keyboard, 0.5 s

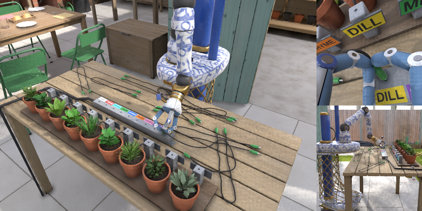R 9 664 737, -40 56 -73, -20 72 66, 1, tips 0 -5 133, 10 6 133, -8 4 132. Base. Camera 736, -1 58 81, 100 1 0

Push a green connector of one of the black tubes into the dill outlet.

> d4 f2 w9 i17 l9 x1 thumb 0 -2 1 index 2 1 1 middle -1 1 0
